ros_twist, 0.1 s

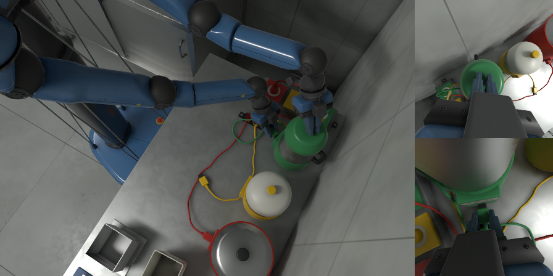R 685 13 43, 42 -25 -87, -51 -86 0, 25. L 784 -45 279, 32 -41 -85, -80 -60 -1, 11. Base. Camera 609 -449 1174, -12 31 -94, 96 28 -4

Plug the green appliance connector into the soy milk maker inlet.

right_twist: {linear: {x: 0.000, y: 0.000, z: 0.000}, angular: {x: 0.00, y: 0.00, z: 0.00}}
right_gripper: {position: 0.010}
left_twist: {linear: {x: 0.000, y: 0.000, z: 0.000}, angular: {x: 0.00, y: 0.00, z: 0.00}}
left_gripper: {position: 0.008}
cmd_vel: {linear: {x: 0.000, y: 0.000}, angular: {z: 0.00}}
